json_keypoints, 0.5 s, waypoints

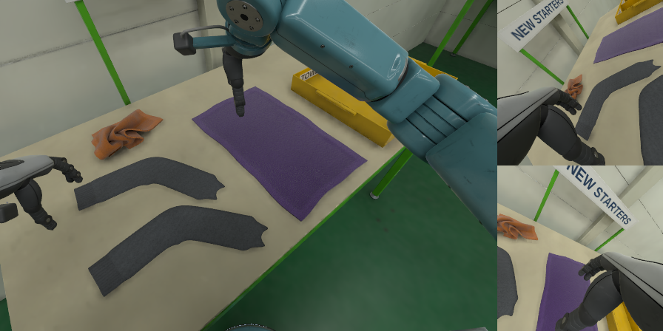R 539 -17 280, 0 0 -100, 100 7 0, 85, tips 15 -3 124, 21 96 126, 4 97 125. L 404 327 158, 0 -1 -100, -100 7 0, 85, tips 15 3 124, 21 -96 126, 4 -97 125. Base. Head -5 52. Camera 144 -6 554, 62 -5 -79, -8 -100 0
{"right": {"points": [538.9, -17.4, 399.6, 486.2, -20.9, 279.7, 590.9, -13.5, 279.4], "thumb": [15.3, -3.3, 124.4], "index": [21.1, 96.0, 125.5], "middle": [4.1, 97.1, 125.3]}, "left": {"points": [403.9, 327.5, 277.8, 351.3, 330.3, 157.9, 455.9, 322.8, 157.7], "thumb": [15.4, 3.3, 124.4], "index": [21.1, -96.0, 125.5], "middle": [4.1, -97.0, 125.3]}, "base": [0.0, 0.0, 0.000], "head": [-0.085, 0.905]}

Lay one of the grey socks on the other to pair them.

{"right": {"points": [524.1, 11.0, 329.4, 488.8, -3.6, 208.9, 561.7, 27.3, 209.8], "thumb": [15.2, 9.0, 124.4], "index": [21.1, 84.2, 125.5], "middle": [4.1, 85.5, 125.3]}, "left": {"points": [436.8, 350.4, 249.8, 401.5, 364.5, 129.3, 474.5, 333.8, 130.3], "thumb": [15.4, -9.0, 124.4], "index": [21.1, -84.2, 125.5], "middle": [4.1, -85.4, 125.3]}, "base": [-0.3, 0.1, 0.000], "head": [-0.083, 0.906]}
